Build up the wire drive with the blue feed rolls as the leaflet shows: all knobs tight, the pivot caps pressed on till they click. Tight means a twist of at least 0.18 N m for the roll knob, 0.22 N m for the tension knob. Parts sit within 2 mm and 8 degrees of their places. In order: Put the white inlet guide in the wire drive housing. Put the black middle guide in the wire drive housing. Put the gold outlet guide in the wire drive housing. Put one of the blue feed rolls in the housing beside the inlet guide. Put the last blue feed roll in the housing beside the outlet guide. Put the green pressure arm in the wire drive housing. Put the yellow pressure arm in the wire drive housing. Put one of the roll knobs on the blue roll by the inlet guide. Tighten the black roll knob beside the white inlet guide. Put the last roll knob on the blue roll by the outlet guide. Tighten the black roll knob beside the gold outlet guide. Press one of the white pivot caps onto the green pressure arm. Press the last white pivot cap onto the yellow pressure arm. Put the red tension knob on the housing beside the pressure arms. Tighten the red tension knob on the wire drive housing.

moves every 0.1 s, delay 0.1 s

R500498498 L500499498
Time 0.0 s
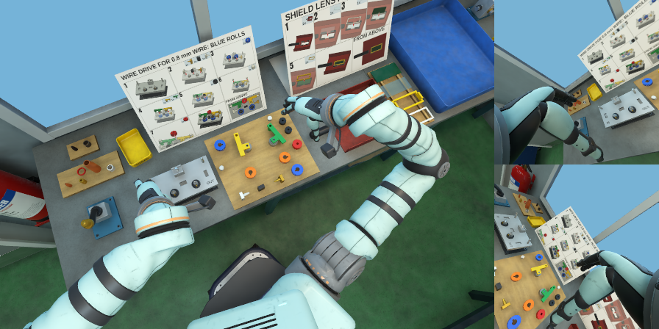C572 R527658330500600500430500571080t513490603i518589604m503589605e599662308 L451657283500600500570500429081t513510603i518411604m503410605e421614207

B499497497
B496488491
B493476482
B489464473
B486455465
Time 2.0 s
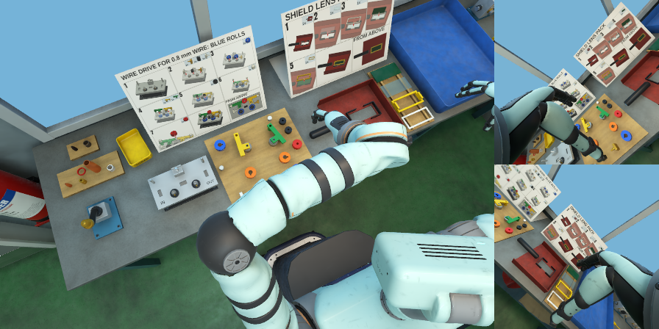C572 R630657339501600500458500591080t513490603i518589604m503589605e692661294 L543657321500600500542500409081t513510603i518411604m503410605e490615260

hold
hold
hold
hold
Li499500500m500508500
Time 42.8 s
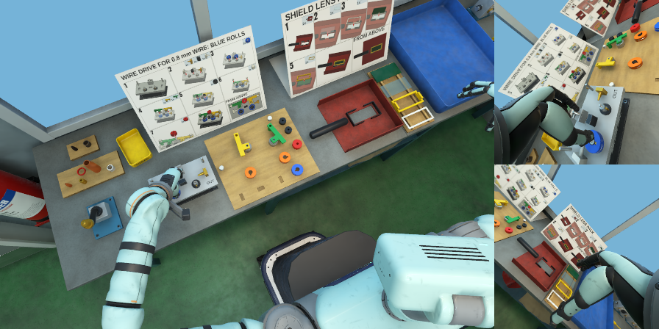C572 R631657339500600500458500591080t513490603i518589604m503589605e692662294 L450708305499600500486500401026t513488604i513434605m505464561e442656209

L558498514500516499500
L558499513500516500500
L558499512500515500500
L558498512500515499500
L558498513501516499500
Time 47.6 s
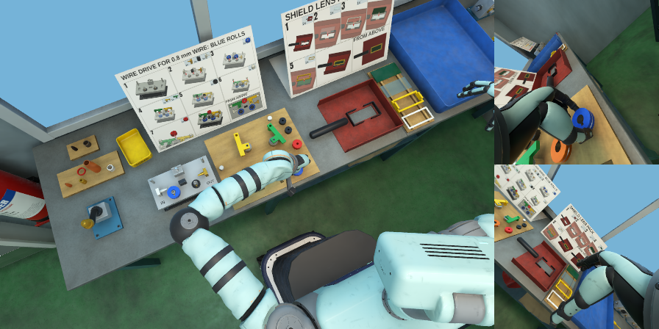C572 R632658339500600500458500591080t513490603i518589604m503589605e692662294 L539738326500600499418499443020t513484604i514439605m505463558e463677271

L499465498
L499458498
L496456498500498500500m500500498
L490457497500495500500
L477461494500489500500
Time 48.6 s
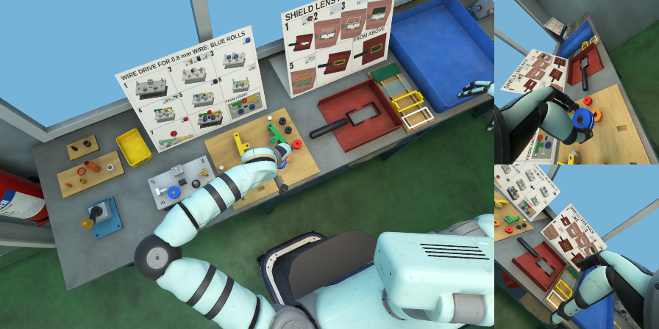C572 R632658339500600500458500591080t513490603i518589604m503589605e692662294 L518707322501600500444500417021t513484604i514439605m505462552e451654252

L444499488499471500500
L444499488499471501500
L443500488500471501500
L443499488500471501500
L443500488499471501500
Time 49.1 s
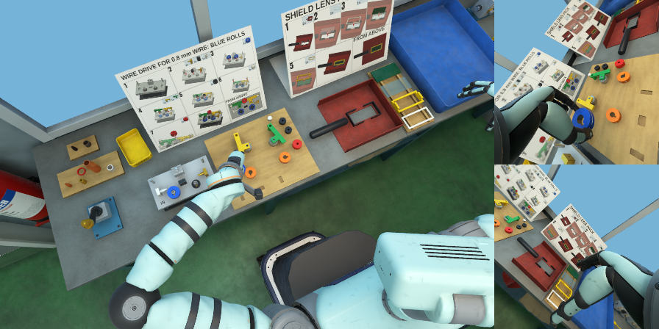C572 R632658339500600500458500591080t513490603i518589604m503589605e692662294 L487707316501600500496500400021t513484604i514439605m505462552e445650231

L444501488500472501500
L448506489500474501500
L456512490499477501500
L472518494500485501500t503478495i501520495
L488521497500494501500
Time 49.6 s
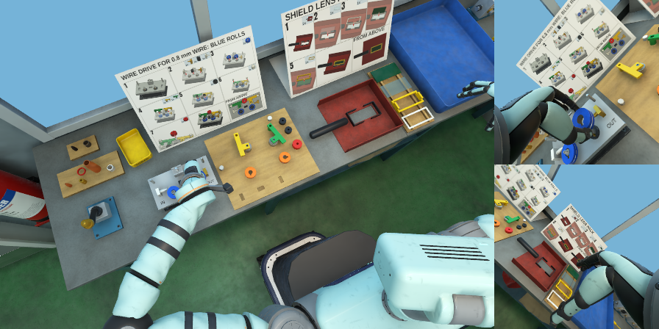C572 R631658339500600500458500591080t513490603i518589604m503589605e692662294 L459710311501600500544500410021t513484604i514439605m505462552e443652220

L497514498
L500504499
hold
hold
Lt501480494
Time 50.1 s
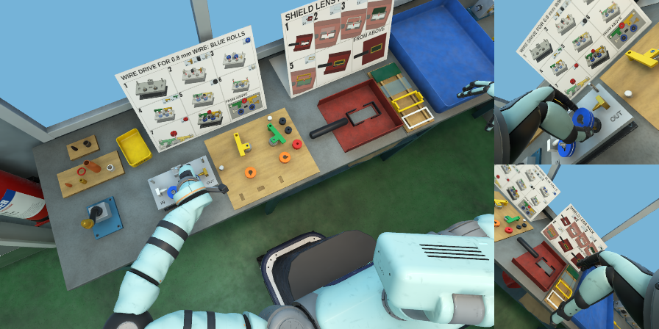C572 R632658339500600500458500591080t513490603i518589604m503589605e692662294 L456716310500600500549500413020t514483605i512438605m505462552e443654221

hold
hold
L501499499t500480495i504521494
hold
hold
hold
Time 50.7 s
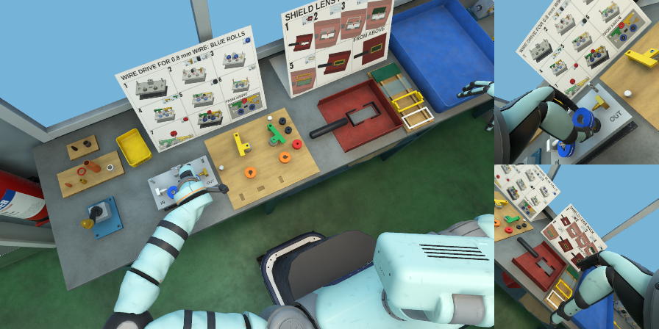C572 R631658339500600500458500591080t513490603i518589604m503589605e692662294 L456716310500600500549500413021t514483604i513438605m505462552e443654221

L500499499500499500500
L500501499500498501500
L500504499
L500507499
L500508499
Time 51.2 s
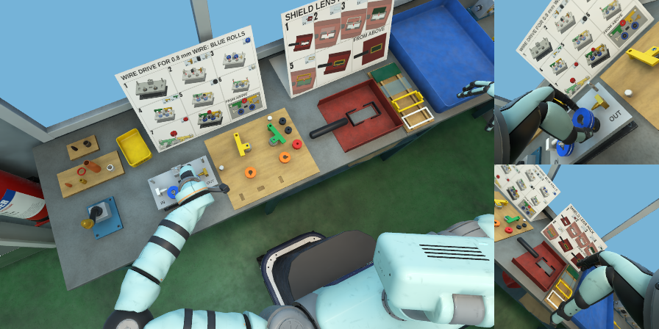C572 R632658339500600500458500591080t513490603i518589604m503589605e692662294 L456718310499600500550500413021t513484604i513438605m505462552e442654222

L500508499
L500508499
L501507499
L501503499
hold
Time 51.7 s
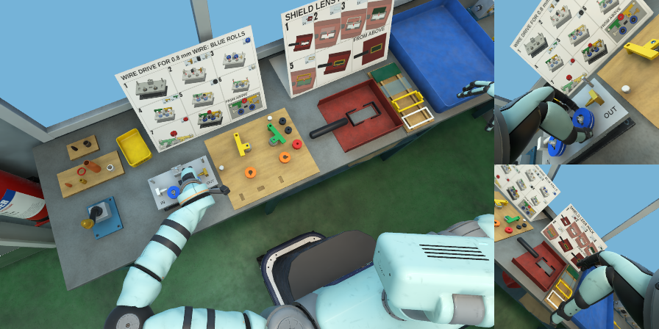C572 R631658339500600500458500591080t513490603i518589604m503589605e692662294 L456723310499600500550500413021t513484604i513438605m505462552e442656223

L500499498
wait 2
L500499499
Lt501489498i501511498
Lt500499500i500500501
Lt500501500i500499500
Lt500501500i500499500
Lt500502500i500499500
Lt500503500i500498500
Li500497500
Lt500503500i500499500m500500501
Lt500501500m500501505
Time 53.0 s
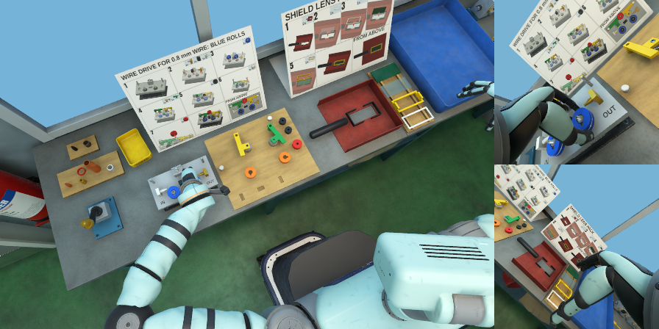C572 R631658339500600500458500591080t513490603i518589604m503589605e692662294 L456723310499600500550500413027t513488605i513434606m505462552e442657223

Lm500502506
L500492499t500499500m500501506
L500481499i499500500m500500505e502491497
L503470501m500500504e503486497
L508463504
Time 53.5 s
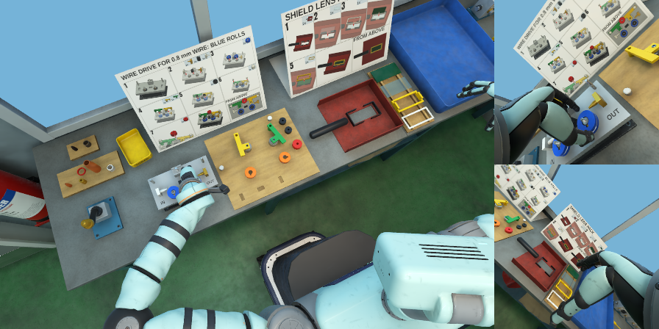C572 R631658339500600500458500591080t513490603i518589604m503589605e692662294 L456718310499600500550500413027t513488605i513434606m505464560e442655222

L520467512
L535482522
L545492530t500498500i500503500
L549497533500500499500t500491499i501510499m500500499
L549498532t500497500i500503500m500499500e520493550
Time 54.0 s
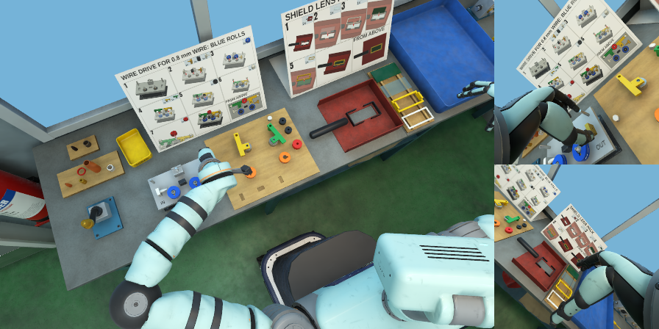C572 R631658339501600500458500591080t513490603i518589604m503589605e692662294 L473707322499600500550500414025t513487605i512436606m505464562e446649235

L549498530i500499500e525493549
L549498530501501500500m500500501e528496547
L548499531
L547499531
L547501530
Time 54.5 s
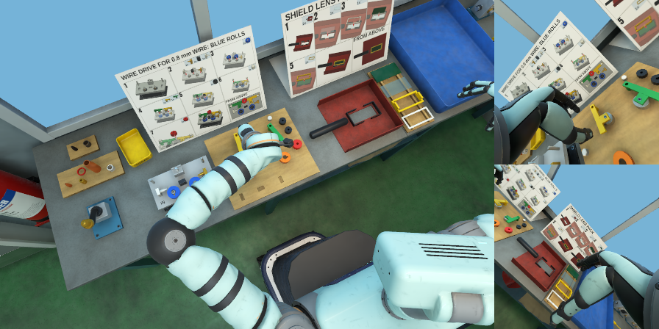C572 R632658339500600500458500591080t513490603i518589604m503589605e692662294 L500707340500600499550499413022t513485605i513437606m505464562e460647262

L543508527
L535521522
L523532514
L511538507
L503537502
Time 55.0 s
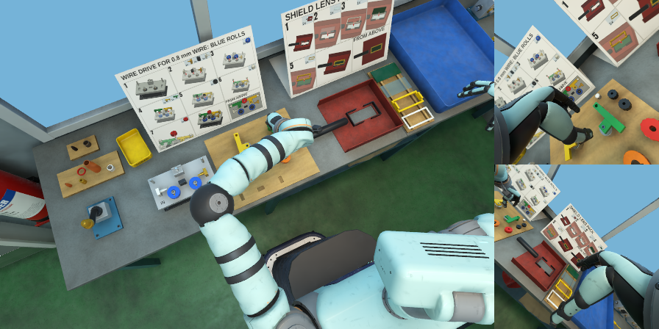C572 R632658339500600500458500591080t513490603i518589604m503589605e692662294 L519718352500600499550499413022t513485605i513437606m505464562e478653280

L499529499
L499518498
L499507498
hold
hold
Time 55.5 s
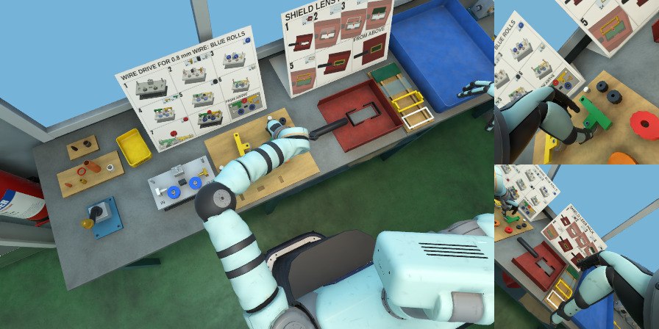C572 R632658339500600500458500591080t513490603i518589604m503589605e692662294 L519730352500600500550500413022t513485605i513437606m505464562e479661282

hold
hold
hold
L499498498
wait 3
L500508498500501500500
L500516497500502500500
L500517498
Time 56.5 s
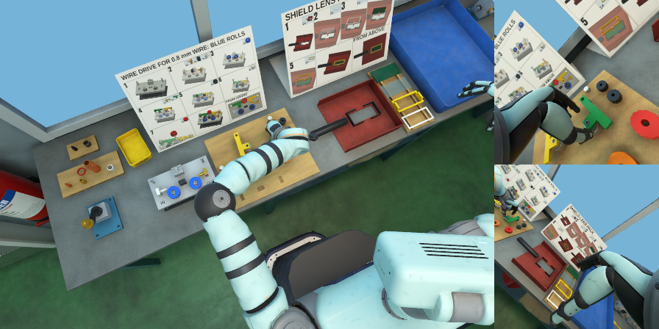C572 R632658339500600500458500591080t513490603i518589604m503589605e692662294 L519731352500600500549500413022t513485605i513437606m505464562e479662282

L500515498
L500509498
hold
hold
Lt500496500i500504500
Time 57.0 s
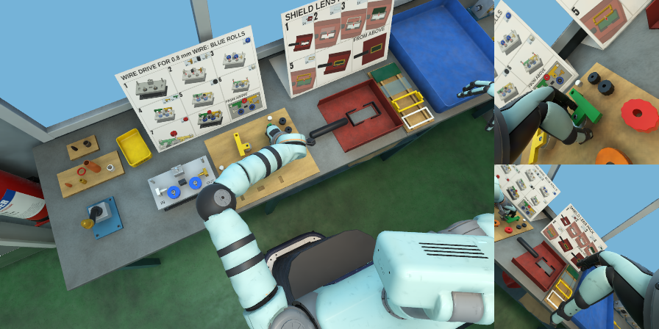C572 R632658339500600500458500591080t513490603i518589604m503589605e692662294 L519738352500600500548500412022t513485605i513437606m505464562e479666283

Lt500494500i500506500
Lt500494500i500506500
Lt500495500
Lt501494498i501508498
Lt502481494i503521493m500500498
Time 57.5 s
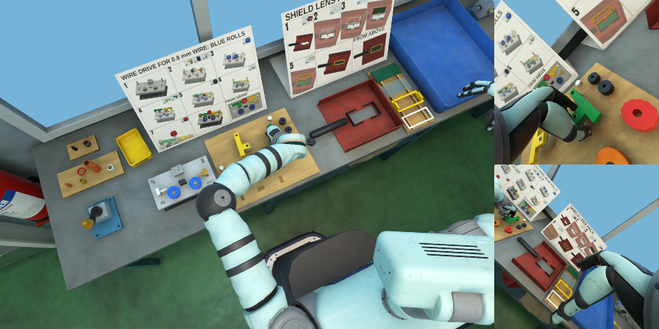C572 R632658339500600500458500591080t513490603i518589604m503589605e692662294 L519738352500600500548500412016t513480605i513440606m505464562e479666283

Lt503469487i505531486m500500497
Lt504466486i506533485
Lm500500497
Lm500500497
Li506532485
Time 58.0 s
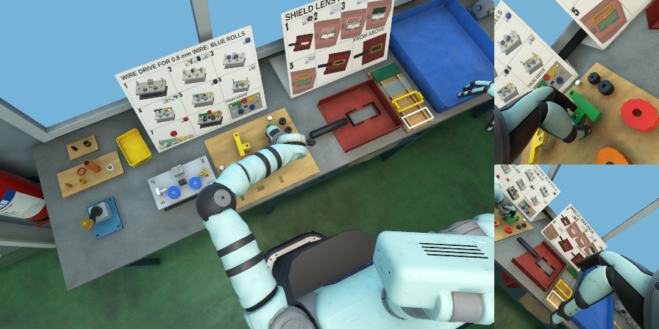C572 R632658339500600500458500591080t513490603i518589604m503589605e692662294 L519738352500600500548500412013t513479604i512443605m506464559e479666283

Lm500500497
hold
hold
L499486499t503467485m500500498
L499473499
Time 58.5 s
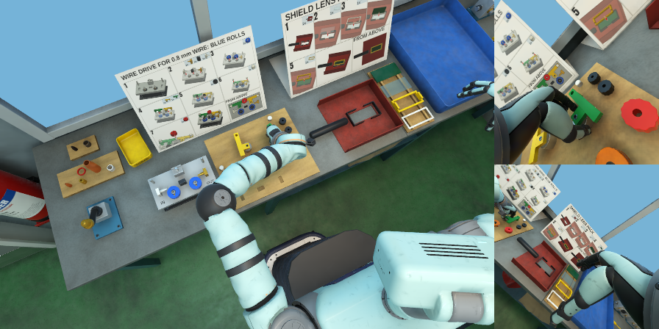C572 R632658339500600500458500591080t513490603i518589604m503589605e692662294 L519738352500600500548500412013t513479604i513443605m506464555e479666283

L499464498e500477496
L498457498m500499499
L495454495500498500500
L488456492500494500500
L475462487501489500500
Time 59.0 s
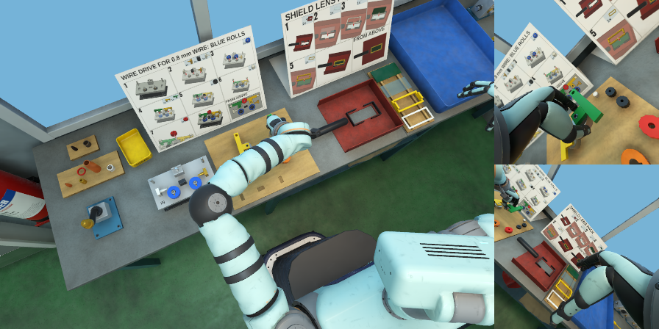C572 R632658339500600500458500591080t513490603i518589604m503589605e692662294 L517717351500600500550500413013t512479604i513442605m506463553e477654280

L463471481501484500500
L455483477501479500500
L450492474501477501500
L447497473501476501500
L447499472502476500500
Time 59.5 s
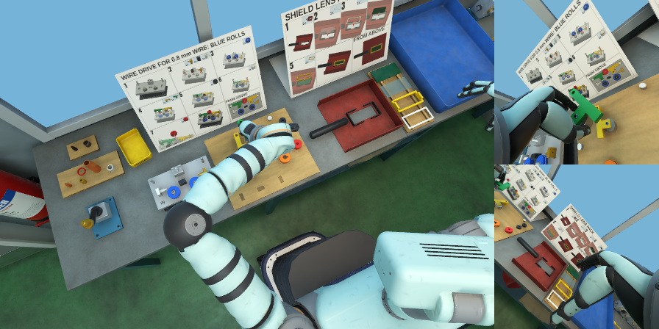C572 R632658339500600500458500591080t513490603i518589604m503589605e692662294 L495707340500600503576502436013t512479604i513442605m506463553e469643268

L448499472502476500500
L447499473501476501500
L447499473501475500500
L447499472502475500500
L446499472502476500500
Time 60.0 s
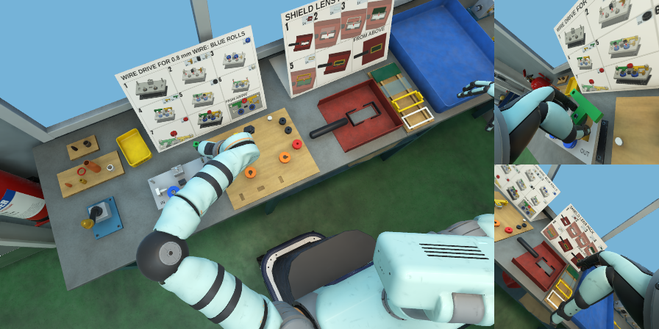C572 R632658339500600500458500591080t513490603i518589604m503589605e692662294 L467707326499600506597503476013t512479604i513442605m506463553e459640255

L446499472502476500500
L447500472502476500500
L451502474502477500500t505468486
L464509481501483500500
L478515488500490500500
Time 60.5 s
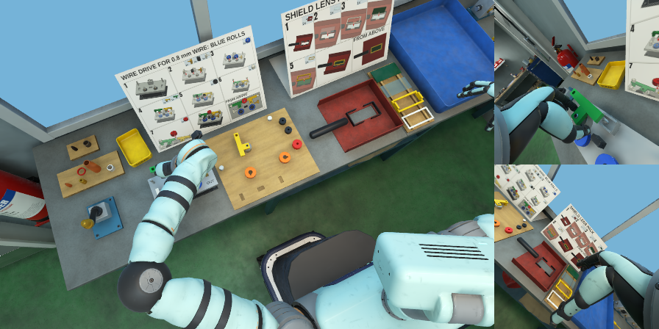C572 R632658339500600500458500591080t513490603i518589604m503589605e692662294 L440708312497600509598502518013t512479604i513443605m506463553e452641243

L490510494
hold
L500498498501499501500
hold
L500498499500500500500
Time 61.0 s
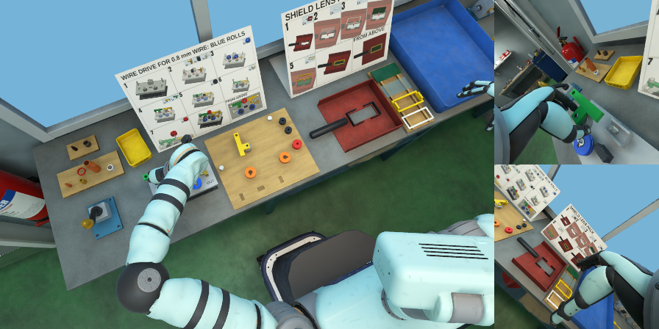C572 R632658339500600500458500591080t513490603i518589604m503589605e692662294 L436712311496600509597502524013t513479604i513443605m506463553e451643242

hold
hold
hold
hold
L501498498
hold
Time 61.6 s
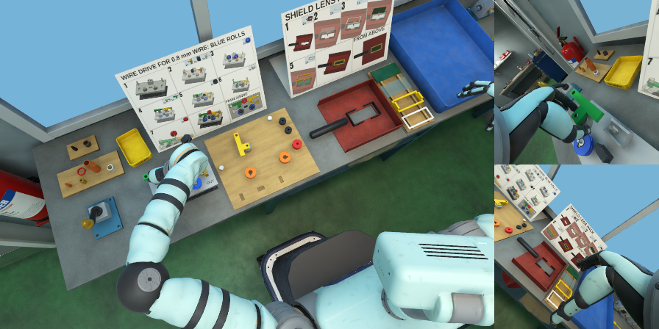C572 R632658339500600500458500591080t513490603i518589604m503589605e692662294 L436712311496600509597502524013t513479604i513443605m506463553e451643242

L501498499
hold
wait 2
L501499499501500500500
L501500499501499499500
L500502499
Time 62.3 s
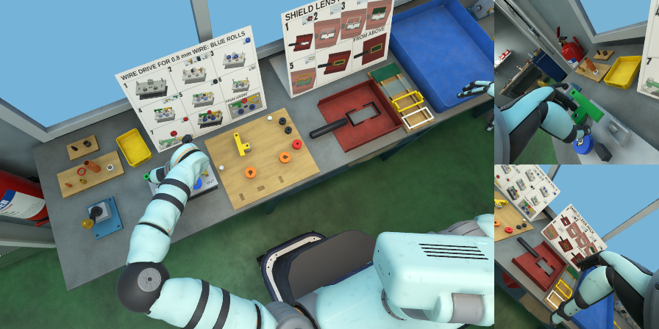C572 R632658339500600500458500591080t513490603i518589604m503589605e692662294 L436712311496599510597501524013t513479604i513443605m506463553e451643242

L500504499
L500505499
L500505498
L500503498
hold
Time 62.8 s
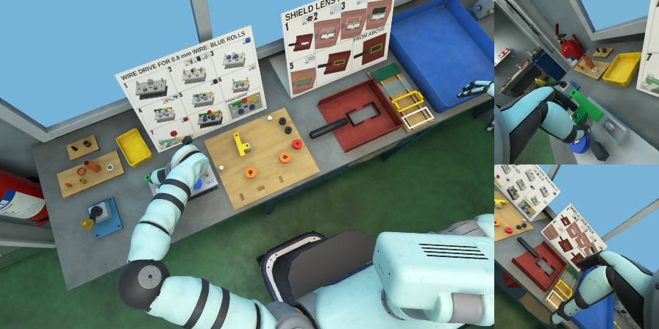C572 R632658339500600500458500591080t513490603i518589604m503589605e692662294 L436716311497599510597501525013t513479604i513443605m506463553e450645243

L501498499t505467486
hold
hold
L500503499
L501509499
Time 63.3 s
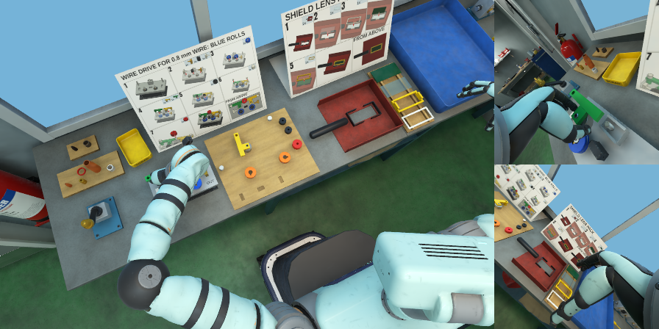C572 R631658339500600500458500591080t513490603i518589604m503589605e692662294 L436716311497599510597501525013t513479604i513443605m506463553e450645243

L501511499
L501510499501500501500
L501505499
hold
hold
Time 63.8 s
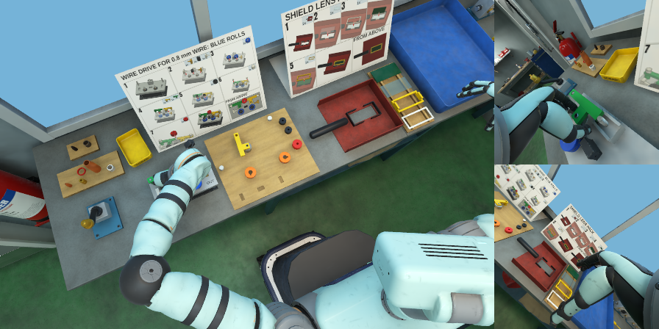C572 R631658339500600500458500591080t513490603i518589604m503589605e692662294 L436721311496599510597501525013t514479604i513442605m506463553e450647245

L500500497500502499500
L500503497500503500500
L501504498500502500500
L501504498
hold
